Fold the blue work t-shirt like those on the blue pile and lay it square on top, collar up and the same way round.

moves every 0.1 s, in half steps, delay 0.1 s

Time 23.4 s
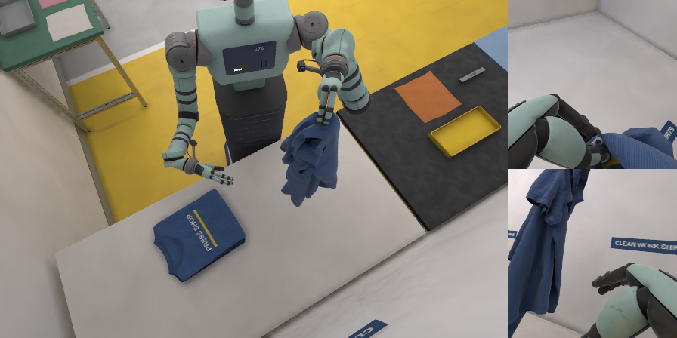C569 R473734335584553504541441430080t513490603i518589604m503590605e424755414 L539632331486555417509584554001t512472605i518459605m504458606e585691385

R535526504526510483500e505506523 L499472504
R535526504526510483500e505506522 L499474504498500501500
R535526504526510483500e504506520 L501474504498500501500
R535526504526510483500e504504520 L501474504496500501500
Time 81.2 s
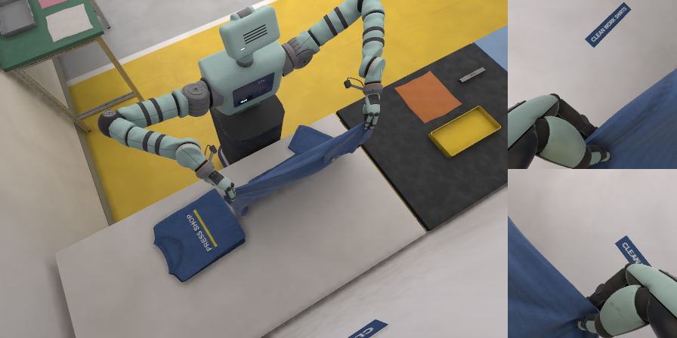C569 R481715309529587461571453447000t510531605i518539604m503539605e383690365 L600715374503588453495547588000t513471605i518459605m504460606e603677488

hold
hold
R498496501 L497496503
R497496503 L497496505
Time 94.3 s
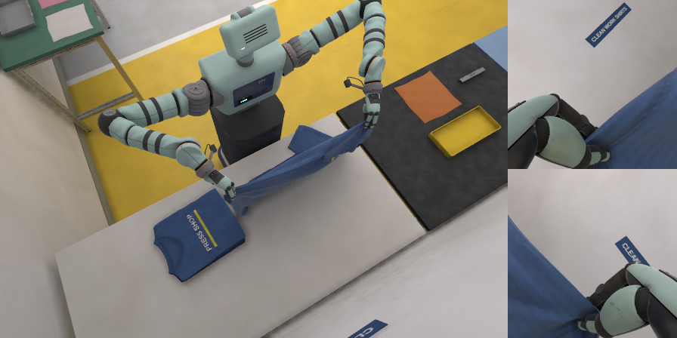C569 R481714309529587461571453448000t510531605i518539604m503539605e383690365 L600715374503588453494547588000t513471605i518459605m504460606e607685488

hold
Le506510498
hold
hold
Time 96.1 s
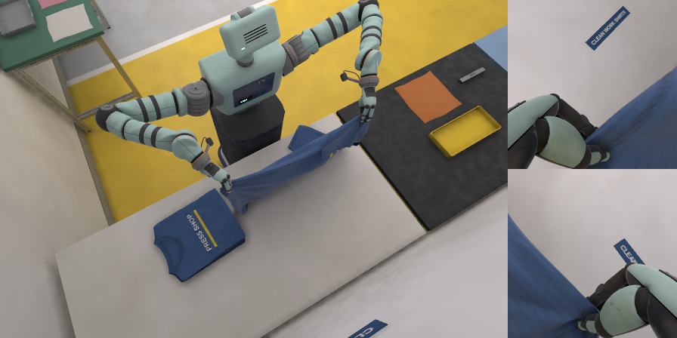C569 R477712316529587461571453448000t510531605i518539604m503539605e379690370 L597712381503588453494547588000t513471605i518459605m504460606e609692493

R505506494 L503506495
R516520470500502500500 L516520470502498499500
R524530457500504500500 L522530455502498499500
R528538449500504500500 L528536449500496500500
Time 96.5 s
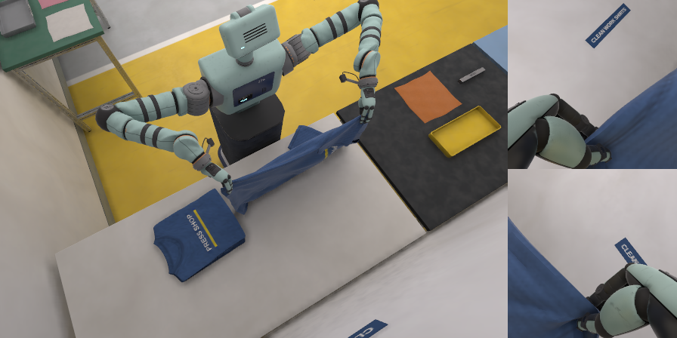C569 R479715314529587461570453447000t510531605i518539604m503539605e380690369 L598715379504588453493547588000t513471605i518459605m504460606e609692493

R531542446 L531540446
R531542446498504501500 L533544445500496500500
R531544446 L531544446500496500500
R528542449500506500500 L527542452498494501500
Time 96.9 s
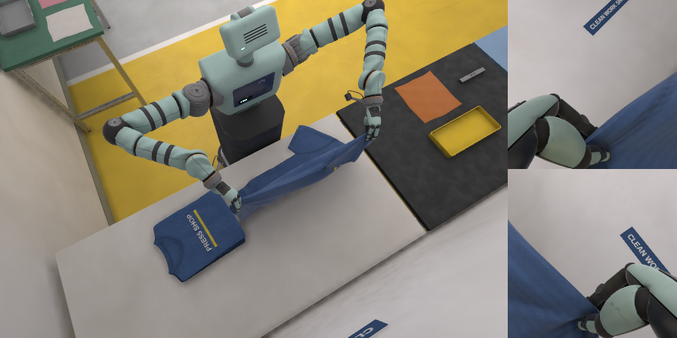C569 R486725301528587460569453445000t510531605i518539604m503539605e387692358 L605725366505589454490546588000t513471605i518459605m504460606e608683480

R523540455500508500500 L524540457497494499500
R523540461497508499500 L523540461499492498500
R522540464497508499500e537518465 L521540462500490500500e506516446
R522540464500510500500 L521540462498490501500e503516444
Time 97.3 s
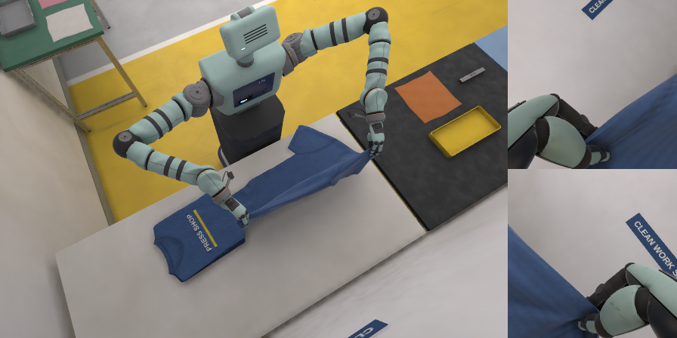C569 R492735290526587459566453442000t510531605i518539604m503539605e395696349 L610735356507589455486546588000t513471605i518459605m504460606e609683467

R522540464500510500500 L522542464497490499500e501516445
R521540466500508500500 L519540467499492498500e501520451
R516538470498508501500 L516536470500492500500e500522454
R512528477497508499500 L514528477498492501500e496512459
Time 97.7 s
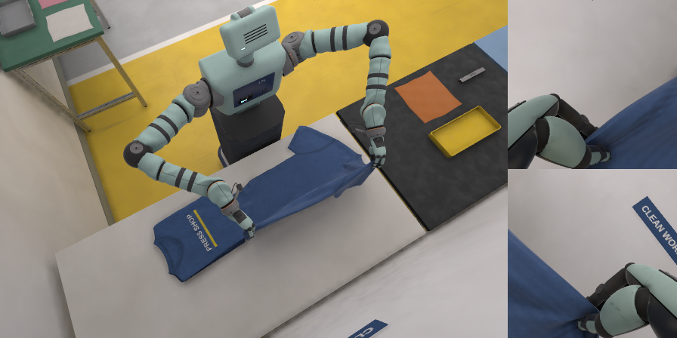C569 R496745282523588458562454437000t510531605i518539604m503539605e403700342 L615745347510589455480546586000t513471605i518459605m504460606e609687456

R510518484 L510518484e494504466
R505510494500502500500 L503508495499498498500
hold
L499496503
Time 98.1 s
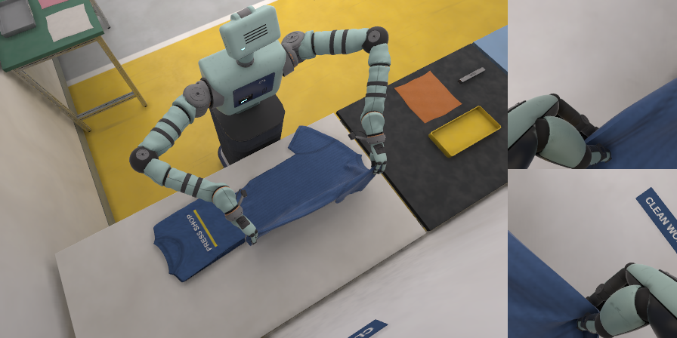C569 R498749278522587456560453435000t510531605i518539604m503539605e407704339 L617749344512588455478547586000t513471605i518459605m504460606e608688450

hold
hold
hold
L501496502
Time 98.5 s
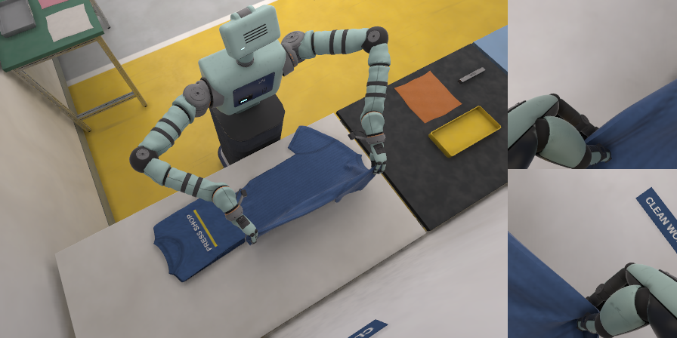C569 R498749279522587456560453435000t510531605i518539604m503539605e407704339 L617749344512588455478547586000t513471605i518459605m504460606e608688450

R501496502
hold
hold
hold
hold
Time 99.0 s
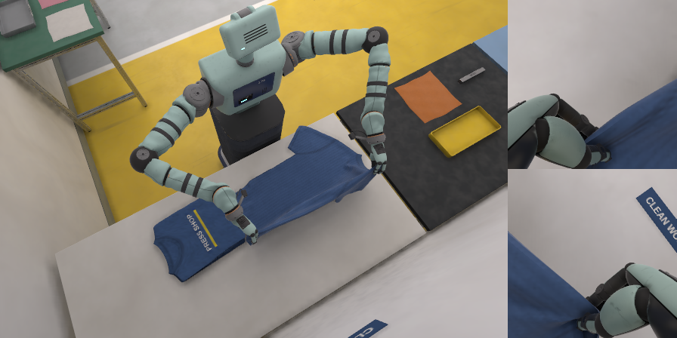C569 R498749279522587456560453435000t510531605i518539604m503539605e407704338 L617749344512588455478547586000t513471605i518459605m504460606e608688450

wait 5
R493488513 L494490514
R486478523500498500500 L486480528500504500500
R479466534500494500500 L477470541500506500500
R476458543500494500500 L472462551500508500500
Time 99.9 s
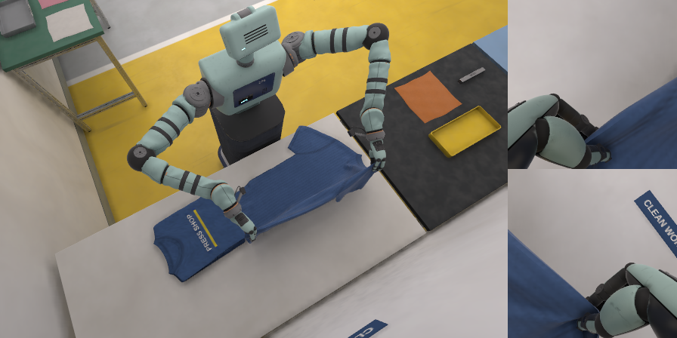C569 R496747281522587457561453436000t510531605i518539604m503539605e405703340 L615747347511588455479547586000t513471605i518459605m504460606e609687453

R473452548500494500500 L469456556500510500500
R471450549500492500500 L468452558501510502500
R470450550500492500500 L468452558501510502500
R470448550500494500500 L468452556500510500500
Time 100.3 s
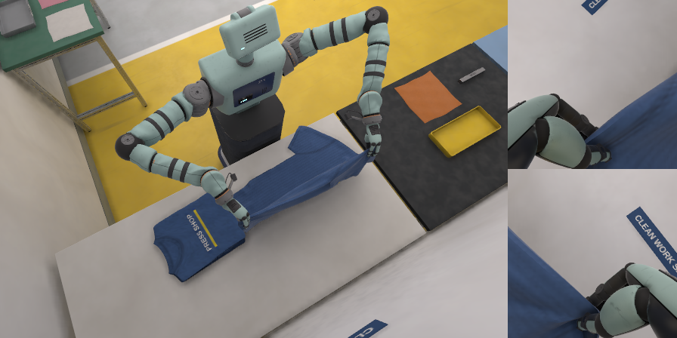C569 R491737292524587458564453440000t510531605i518539604m503539605e397697347 L609738359508588454485547587000t513471605i518459605m504460606e608682466

R472448551500492500500 L468450556500508500500
R472446551500492500500 L468448556500508500500
R470446550502492499500 L469446556503508501500
R470446550502490499500 L469446554503508501500e444444547
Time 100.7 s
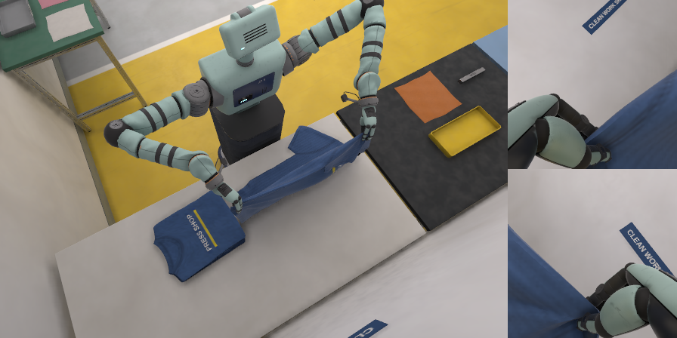C569 R485726303527587459567453443000t510531605i518539604m503539605e388692356 L602727371505588453491547588000t513471605i518459605m504460606e605678481

R470444550500490500500 L469442554500508500500
R471444547500490500500 L473442553500506500500
R474450544500490500500 L478446549502504499500
R479456538500492500500 L480452542500504500500e410448522
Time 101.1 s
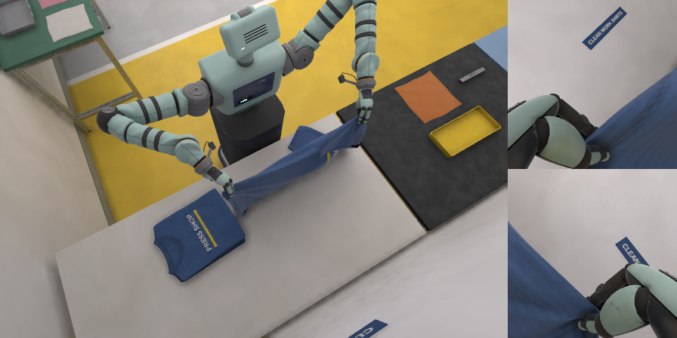C569 R479714314530587461571452448000t510531605i518539604m503539605e381690368 L595716382502588453495547588000t513471605i518459605m504460606e590665491

R482462531503494501500 L482458535500504500500e449484531
R488468527501494502500 L488468529502504499500e477504533
R493478519 L496480520e490506522
L499490511500502500500e497504509
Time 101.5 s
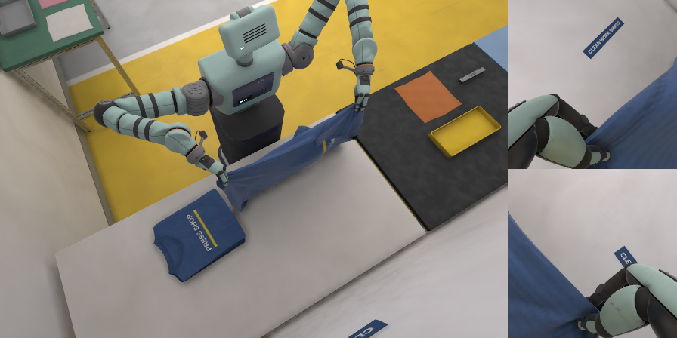C569 R475708320531587462574453451000t510531605i518539604m503539605e377690374 L592709389501588453498547588000t513471605i518459605m504460606e578659498

R499496503
hold
hold
hold
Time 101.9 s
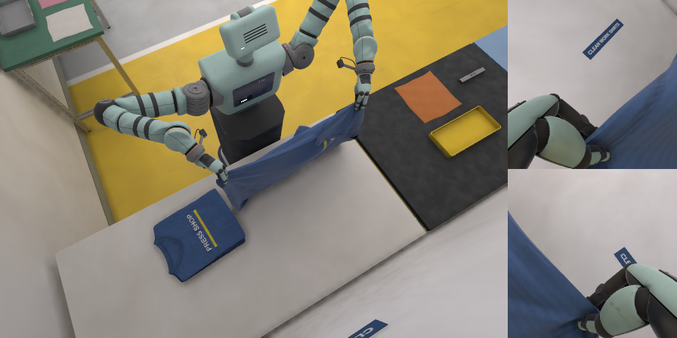C569 R475707320531587463574453452000t510531605i518539604m503539605e377690375 L592708390500588453499547588000t513471605i518459605m504460606e577660499

hold
R499494504 L499496504
hold
hold
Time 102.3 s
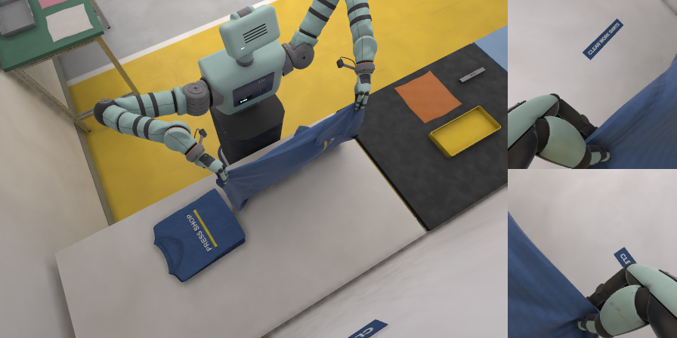C569 R475707320531587463574453452000t510531605i518539604m503539605e377690375 L592708390501588453499547588000t513471605i518459605m504460606e577660499

hold
hold
hold
hold
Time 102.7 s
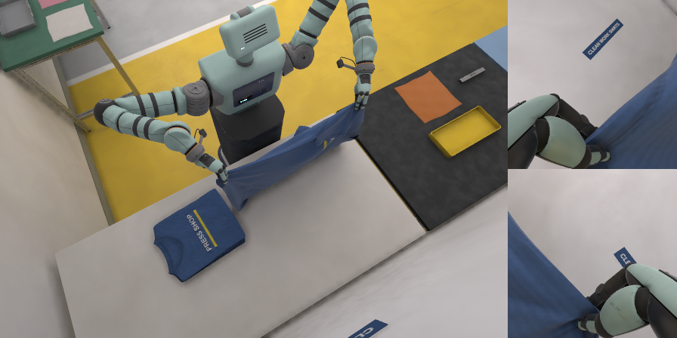C569 R475707320531587463574453452000t510531605i518539604m503539605e377690375 L592708390500588453499547588000t513471605i518459605m504460606e577660499

hold
Le505506503
Le513512507
Le516514510
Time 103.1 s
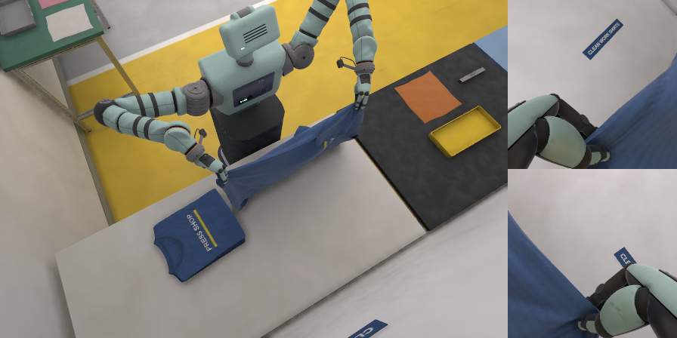C569 R475707320531587463574453452000t510531605i518539604m503539605e377690375 L592708390501588453499547588000t513471605i518459605m504460606e577660499

R499496503 Le518514509
Le517516507
Le515516508
Le517518507
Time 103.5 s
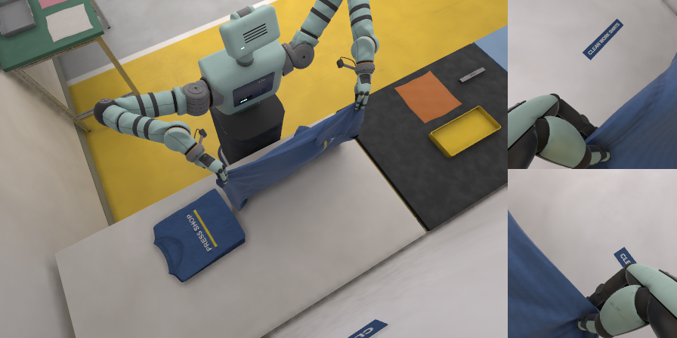C569 R475707320531587463574453452000t510531605i518539604m503539605e377690375 L592708390501588453499547588000t513471605i518459605m504460606e581664501

Le519518507
Le521520508
Le519520507
hold
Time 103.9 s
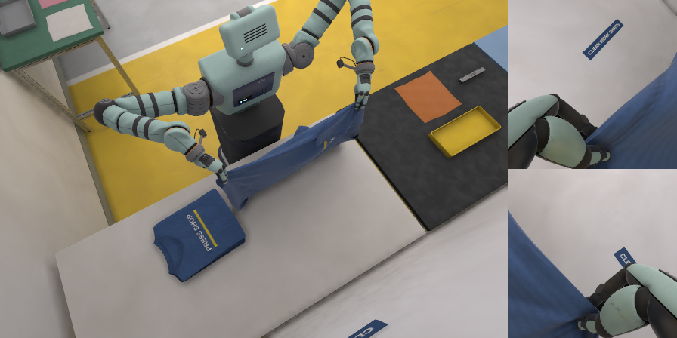C569 R475707320531587463574453452000t510531605i518539604m503539605e377690375 L592708390500588453499547588000t513471605i518459605m504460606e585668503

hold
hold
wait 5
L495496504500502500500
L490498503499504498500e496498501
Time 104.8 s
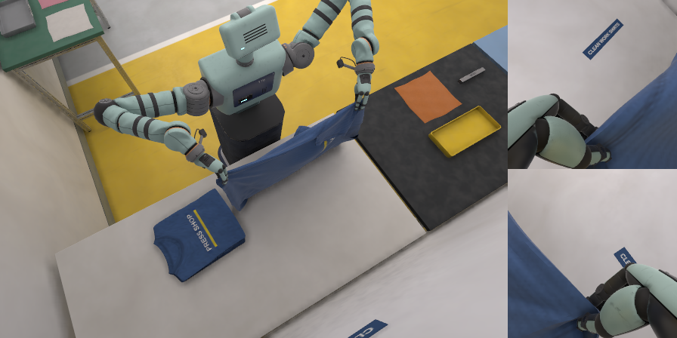C569 R475707320531587463574453452000t510531605i518539604m503539605e377690375 L592708390501588453499547588000t513471605i518459605m504460606e586669503

L489498504497506499500e491492499
L489496504497506499500e492492501
L488494502497508497500e493492498
L488494502497508497500e491490497
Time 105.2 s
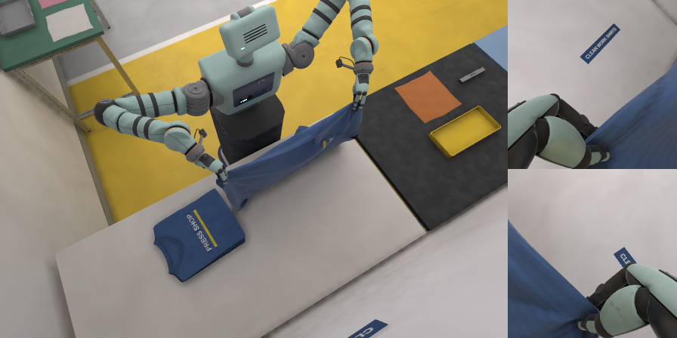C569 R475706320531587463574453452000t510531605i518539604m503539605e377690375 L590708390500588452502548588000t513471605i518459605m504460606e585668503

L490494501495506497500e489488497
L494494502495504497500e484488497
L498492501495500497500e484486495
L503492501495498497500e484486495
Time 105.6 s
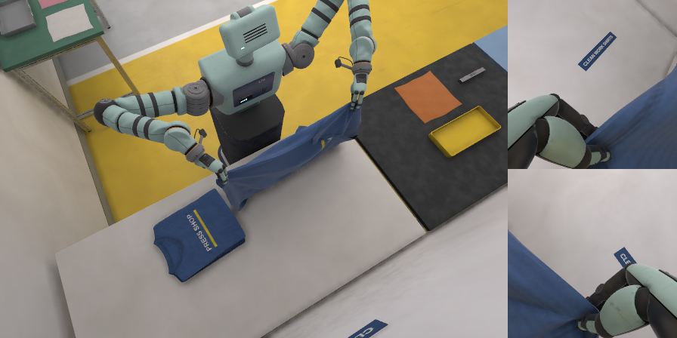C569 R475707320531587463574453452000t510531605i518539604m503539605e377690375 L588707390499586450508550586000t513471605i518459605m504460606e582665502

L507496502494496495500e486486496
L509498503494494495500e489492497
L512500505497494497500e491496499
L510502505497494497500e496500501
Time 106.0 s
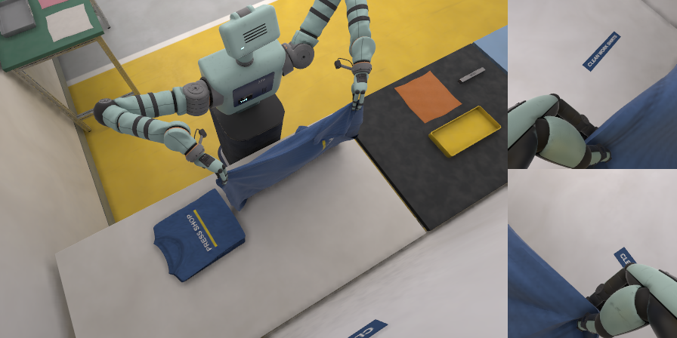C569 R475707320531587463574453452000t510531605i518539604m503539605e377690375 L590707389503584446506553584000t513471605i518459605m504460606e579663501

L510504505497494497500e504504505
L508502506497494497500e508508506
L506502506
hold
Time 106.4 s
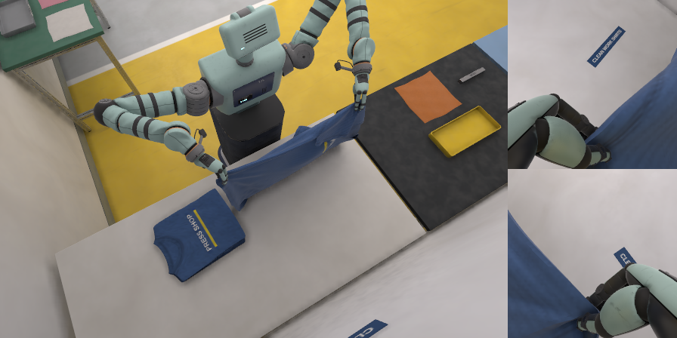C569 R475707320531587463574453452000t510531605i518539604m503539605e377690375 L592708390508583445504555583000t513471605i518459605m504460606e580663502

L501498504
hold
hold
hold
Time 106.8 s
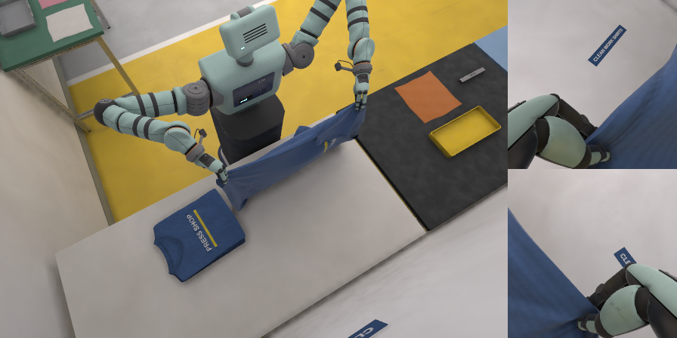C569 R475707320531587463574453452000t510531605i518539604m503539605e377690375 L593709390508583445503555583000t513471605i518459605m504460606e580664503

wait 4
L499496503500498500500
L500496500
L505494496504494499500
L510492491508490498500e481472474
